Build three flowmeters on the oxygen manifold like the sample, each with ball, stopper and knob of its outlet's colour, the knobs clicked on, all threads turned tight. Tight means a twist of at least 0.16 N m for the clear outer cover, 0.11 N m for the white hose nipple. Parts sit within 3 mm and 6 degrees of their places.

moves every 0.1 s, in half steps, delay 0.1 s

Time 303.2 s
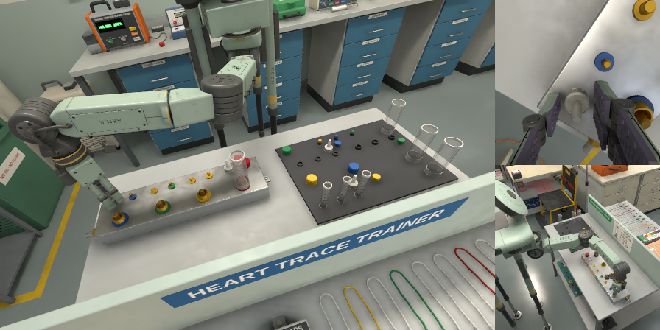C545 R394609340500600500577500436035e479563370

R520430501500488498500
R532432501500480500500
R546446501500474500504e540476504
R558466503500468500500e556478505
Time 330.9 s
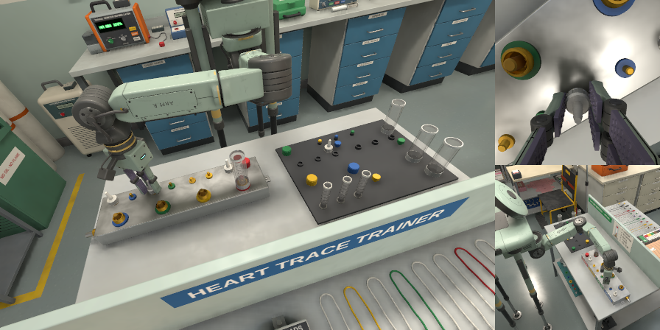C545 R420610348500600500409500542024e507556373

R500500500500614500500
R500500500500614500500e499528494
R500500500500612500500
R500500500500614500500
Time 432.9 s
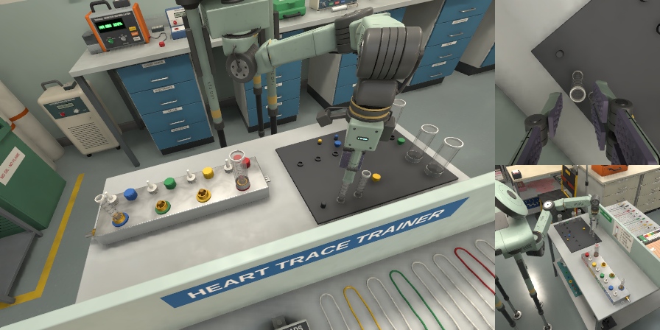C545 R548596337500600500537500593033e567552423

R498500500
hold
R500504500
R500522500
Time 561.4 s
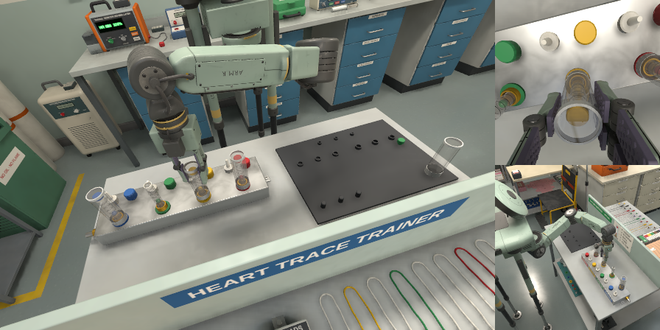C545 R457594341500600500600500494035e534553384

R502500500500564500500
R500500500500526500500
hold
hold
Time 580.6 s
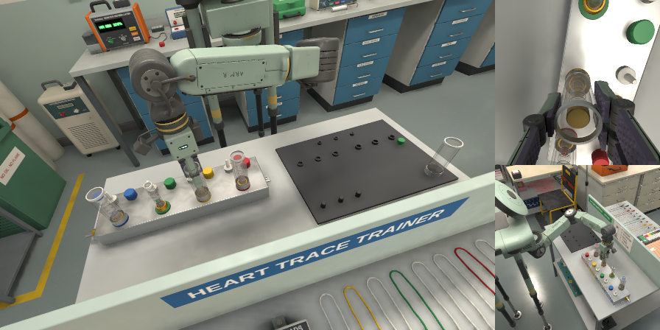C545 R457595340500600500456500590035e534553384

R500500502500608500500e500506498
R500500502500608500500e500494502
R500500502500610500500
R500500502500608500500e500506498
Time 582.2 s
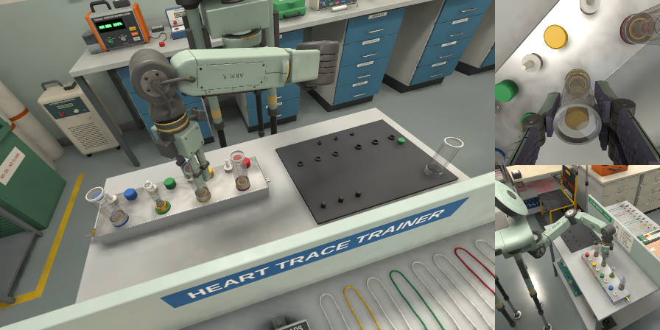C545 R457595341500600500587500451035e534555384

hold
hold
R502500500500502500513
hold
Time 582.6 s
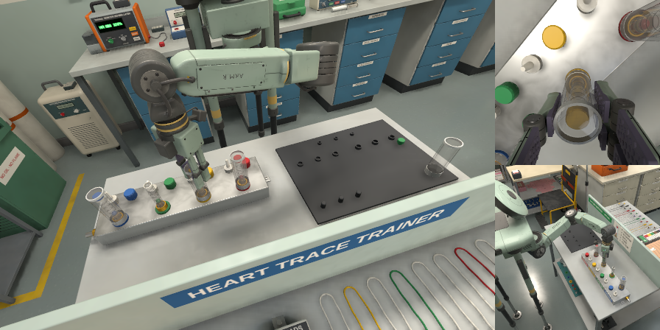C545 R457595341500600500586500449035e534555384

hold
hold
hold
hold
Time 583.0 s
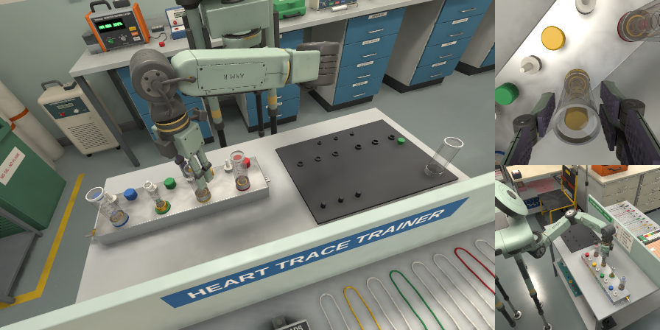C545 R458595341500600500585500448048e534555384

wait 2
R500486500
R500466500
R502440502500498500500
R506426503500494500500
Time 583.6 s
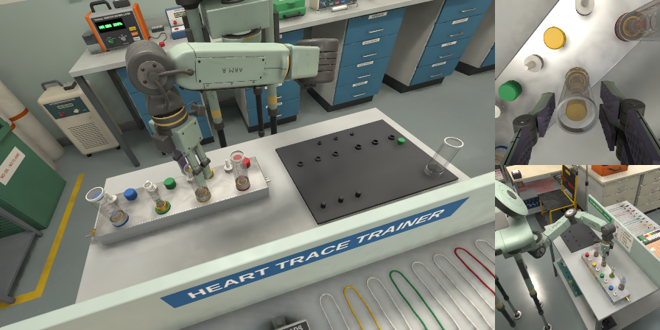C545 R458591341500600500585500448048e534553384

R517428505500486500500
R527446508500476500486
R539470512500468500500
R545492513500464500500
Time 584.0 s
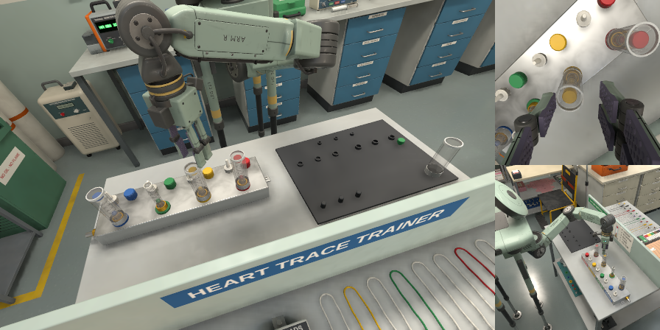C545 R462577342500600500591500459043e534546387

R549502514500462500500
R548504515500462500500
R546506515500462500500
R548506515502460498500
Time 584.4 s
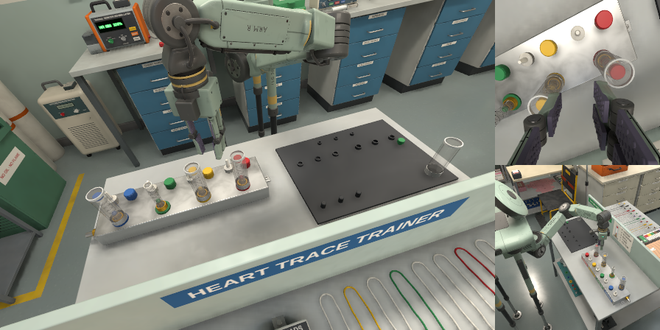C545 R472577345500600499599500486034e541545393

R549506514502462498500
R549504514500462500500
R548504515500460500500e534490542
R548504515500460500500e532488541
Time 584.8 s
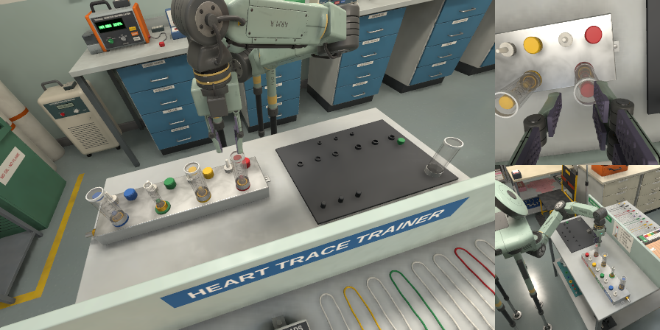C545 R482579348500600500599500514034e549544400

R546504515500462500500e528492539
R549504514500462500500e528494541
R550506514500460500500
R550506516502460500500
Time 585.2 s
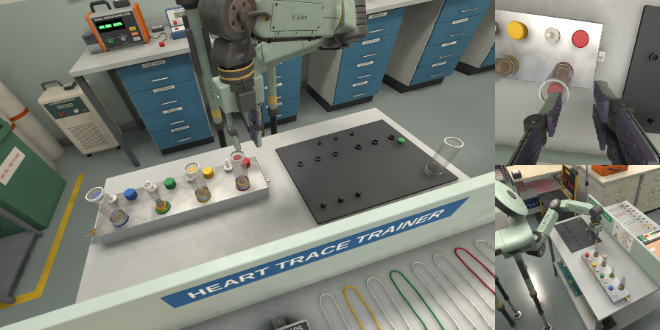C545 R492579351500600499591500541034e555542409

R548506515502460500500
R548506515500462500500
R548508515500462500500
R549510514500462500500
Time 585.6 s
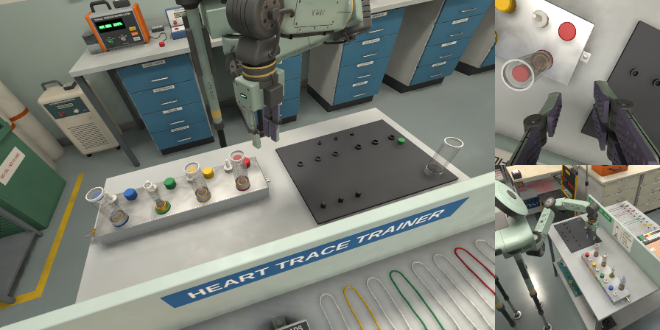C545 R502581354500600500576501565034e561542418

R549512514500460498500
R548514515500460498500
R548512515500462500500
R548512515500462500500
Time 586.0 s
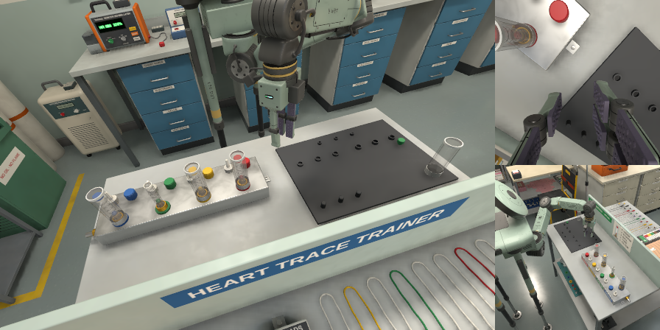C545 R512583358500600500554500584034e565542427

R547512513500462500500
R547512513500460500500
R548512515502460500500
R548512515502462500500
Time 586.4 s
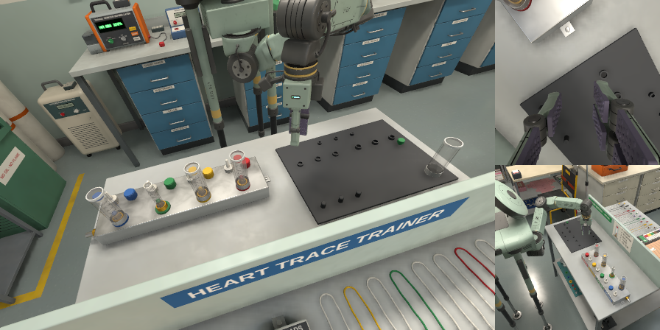C545 R522586360500600500528500596034e568542435

R549512514500462500500e506492541
R549512514500460500500
R548512515500460500500
R548512515500462500500
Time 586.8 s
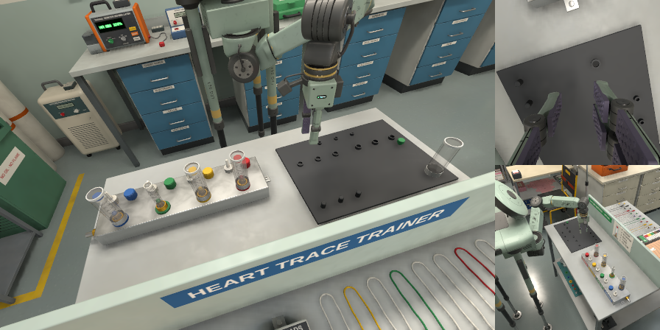C545 R531588363500600500503500600034e570541444

R548512515500462498500
R548512515500460498500e510514528
R549512514500462500500e515530522
R549512514500462500500e512524524
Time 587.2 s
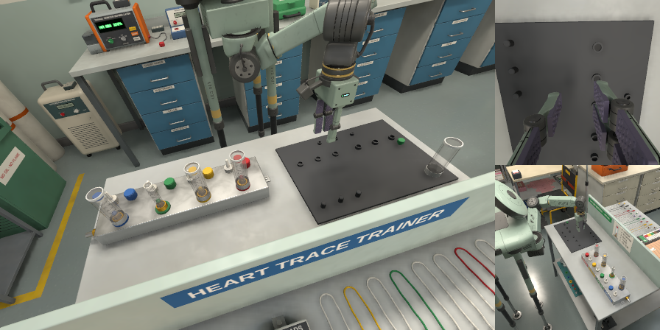C545 R542591367500600500471500596034e571542451

R548512515500462500500
R546512515500462498500
R548514515500460500500
R549512514500462500500
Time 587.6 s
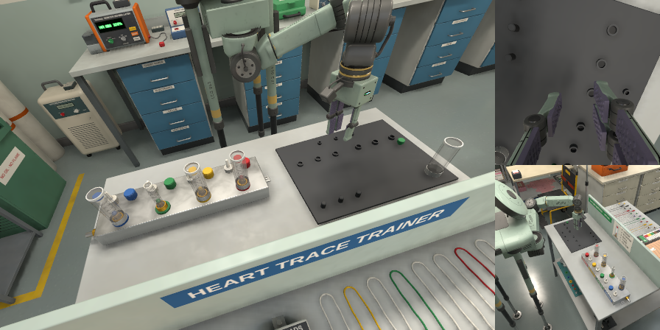C545 R552594370500600500446500584034e573545456

R548512515500462500500
R546512515500462498500
R546512515500462498500
R549512514500460500500
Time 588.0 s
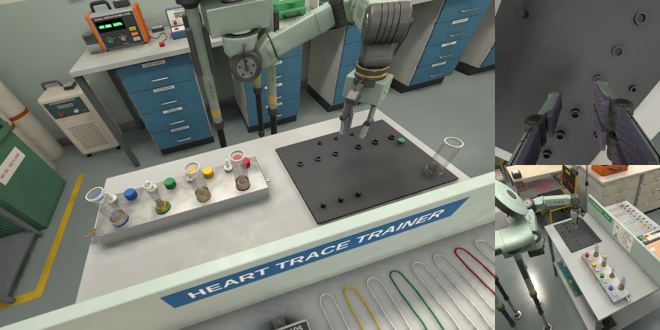C545 R562596373500600500425500566034e573545462

R550512514500460500500
R546512515500462500500
R546512515500462500500
R546512515500462500500
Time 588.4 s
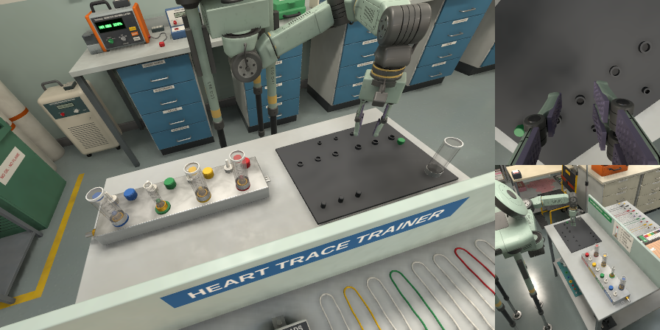C545 R573599376500600500409500541034e572545466

R549512514500462498500
R548512515500462498500
R548512515500462500500
R548512515500460500500
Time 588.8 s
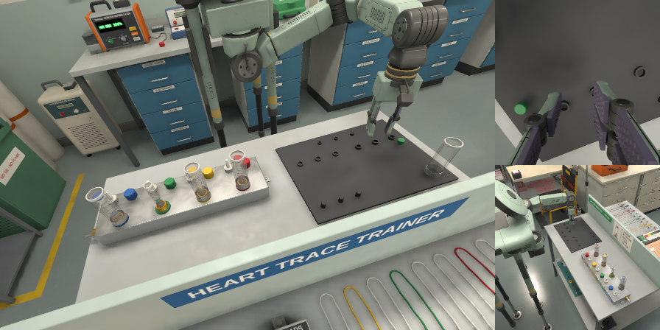C545 R583602379500600500401500514034e572545468

R549512514500460500500
R547510513500462498500
R546512515500462498500
R548512515500462500500
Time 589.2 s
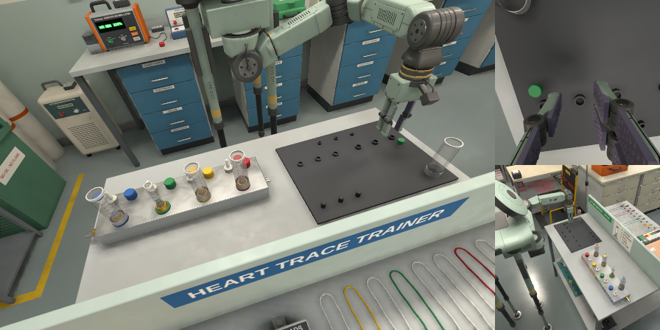C545 R593604382500600500401500486034e572546470

R548512515500462500500
R546514515500462500500
R543518513500466498500
R535522509500472498500
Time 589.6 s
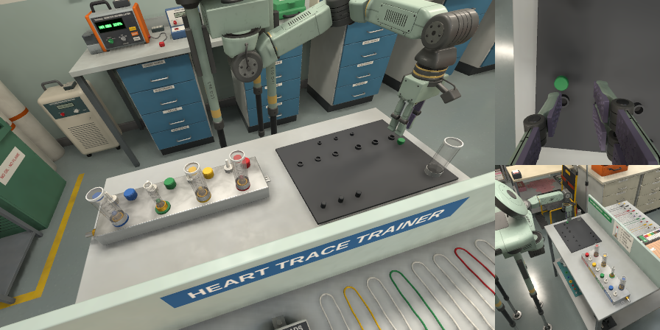C545 R603607385499600500409499459034e573546470

R523524506498480498500
R512522504500490500500
R504512503500496500500
hold
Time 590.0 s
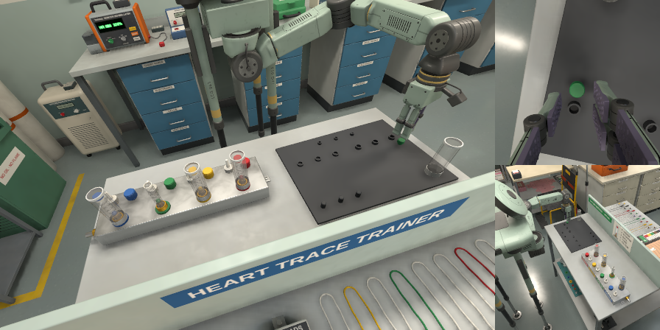C545 R607611387500600500414500448034e573548470

hold
hold
R500514500
R502530500
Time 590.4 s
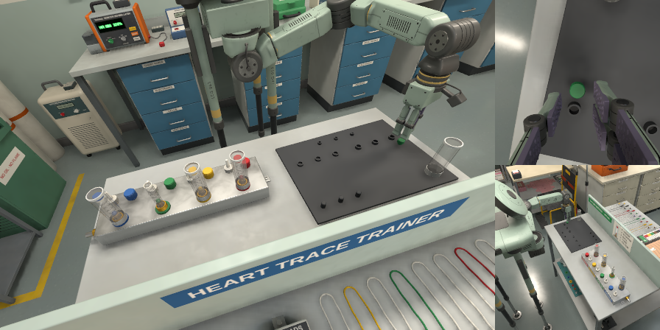C545 R607612387500600500415500448034e573549471

R502536500
R500530500
R498522500
R500514500
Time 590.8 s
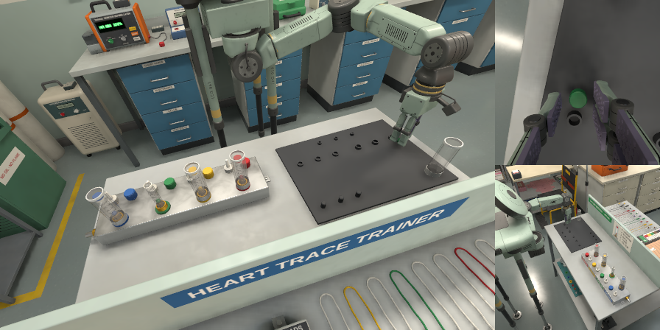C545 R607618387500600500415500448034e574551471

hold
hold
R500500500500500500477
hold
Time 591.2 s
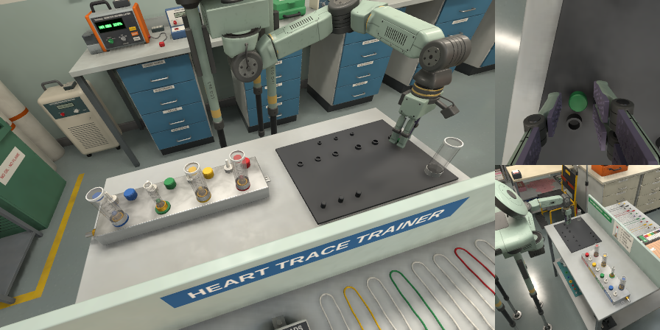C545 R607620387500600500415500448034e574552471

hold
hold
hold
hold
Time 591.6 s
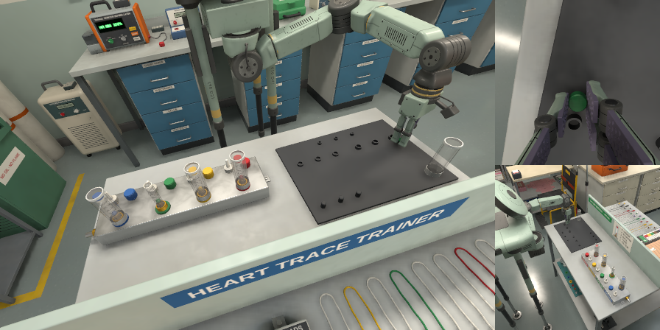C545 R607620387500600500415500448019e574552471

hold
hold
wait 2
R496488499
R488474496
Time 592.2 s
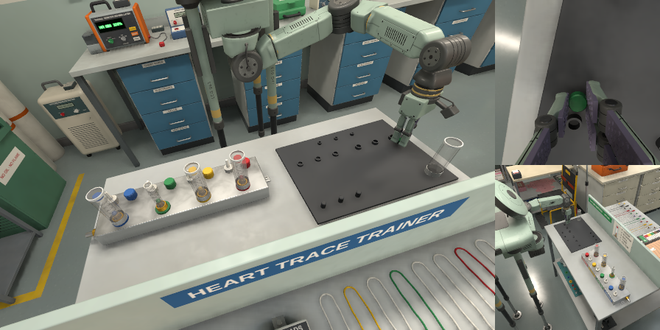C545 R607620387500600500415500448018e574552471

R467460491
R442456483
R419458475e496490497
R404462469e499496492
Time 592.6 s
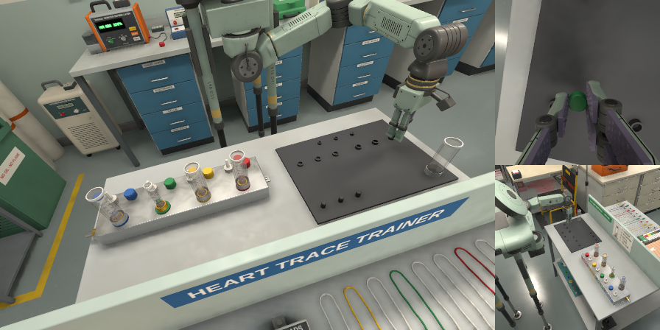C545 R598611384501600500415500448018e573548471

R398466468e498492486
R394466468e503502478
R394466468e504502472
R396468468
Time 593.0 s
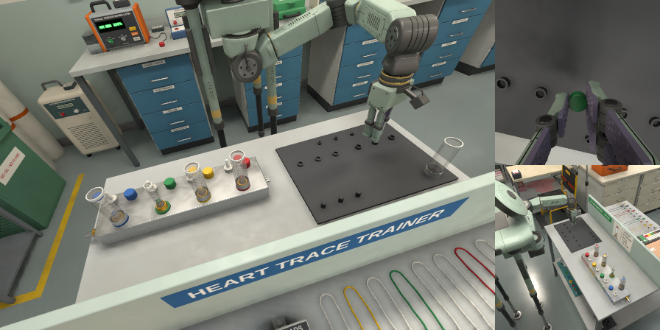C545 R579605378501600500415501448018e573547469

R396466468
R394466468e501500452
R394466468e502504446
R398468468e495488443
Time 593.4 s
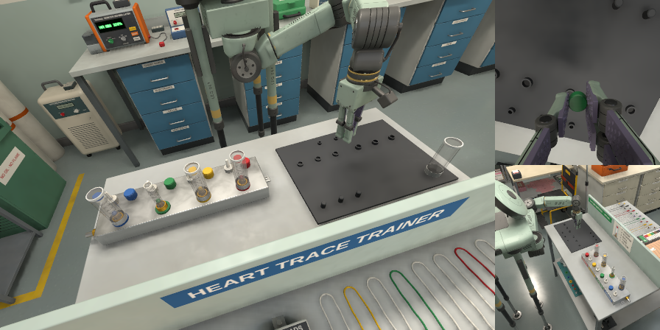C545 R554597371501600500415500448018e572544460

R396466468e487476439
R394466468e491496428
R394466468e487498423
R396468468
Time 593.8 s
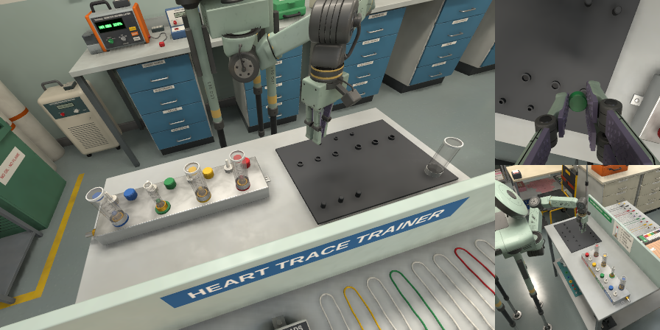C545 R532589364501600500415500448018e571542447

R396466468e472486421
R394466468e471496415
R396468468e462490415
R396468468e453478422
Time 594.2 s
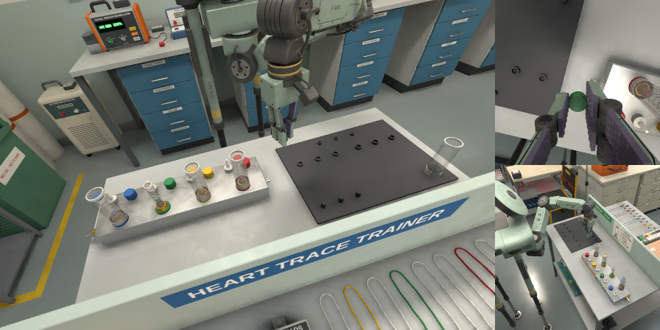C545 R510582357500600500415500448018e565539430

R392472467e449496411
R392480467e447502413
R394492468e439494422
R390496467e431488425
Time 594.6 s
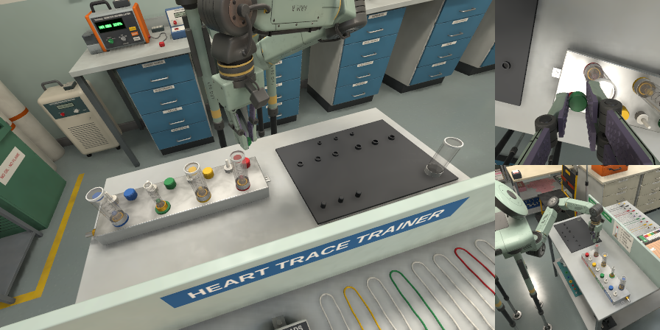C545 R488577350500600500415501448018e554538412

R390502467e430512418
R390504465e423516419
R390506465e417506433
R390502467e411496444
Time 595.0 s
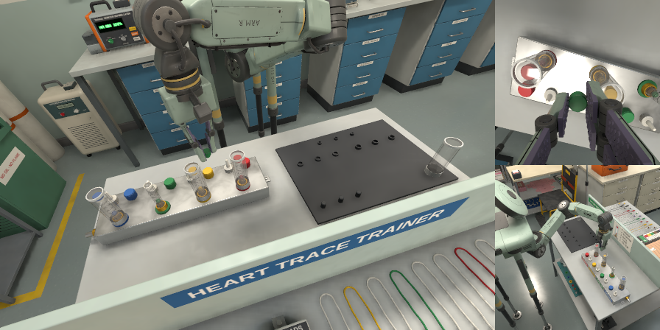C545 R465578343501600501415501448018e539538395

R388502467
R392506465
R402512469
R417516473
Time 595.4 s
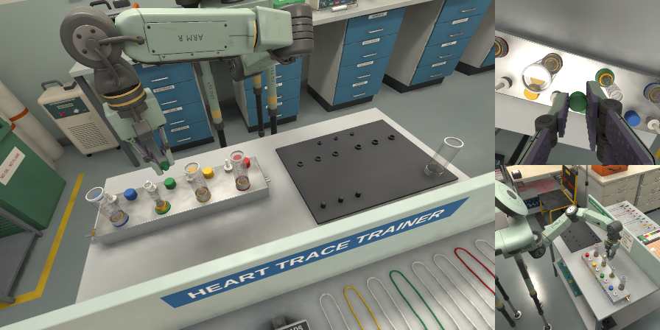C545 R442579337501600501415501448018e519537384

R444516481
R469516489
R488510496
hold
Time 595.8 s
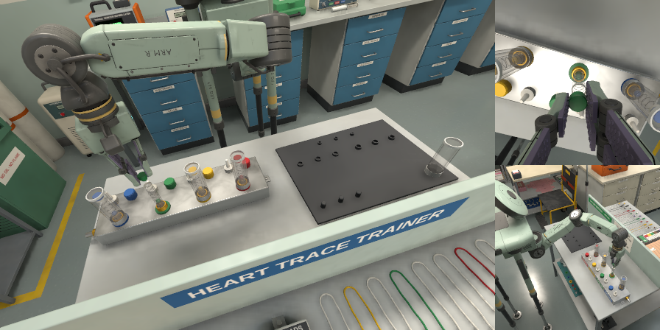C545 R431582333500600500415500448018e507539379

hold
hold
R502510498
R502520498
R502522498
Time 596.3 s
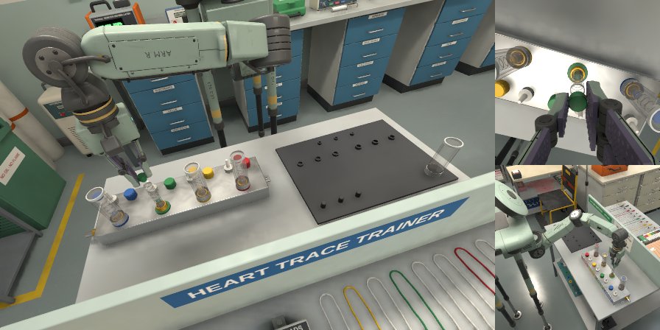C545 R431583333500600500415500448018e507539379

R502516500
R500514500
R500514500
R500518500
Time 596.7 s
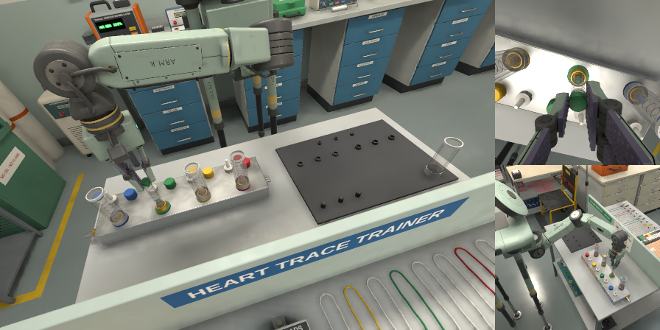C545 R431586333500600500415500448018e508541378

R500518500
R500522500
R500524498
R500522498
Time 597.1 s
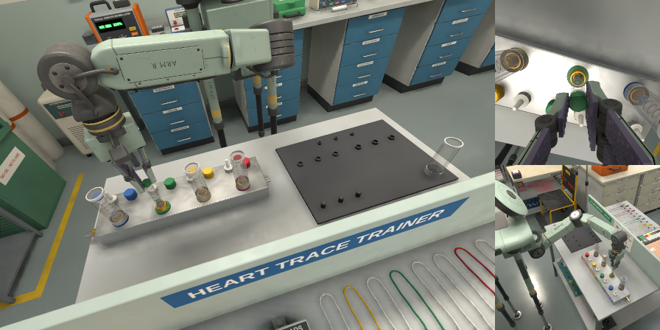C545 R431587333500600499415499448018e508541378

hold
R500512498
R500504498
R500502498
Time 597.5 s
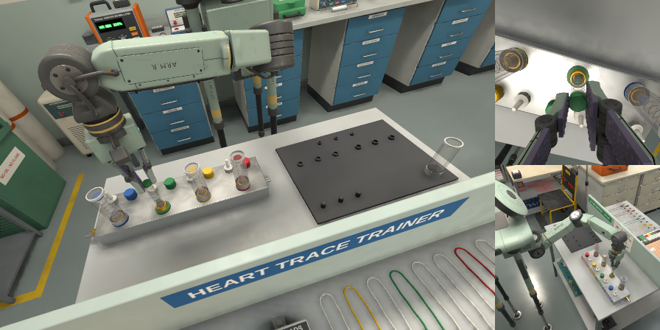C545 R431588333500600500415500448018e508542378

hold
R500502500
hold
R500502500500500500511
hold
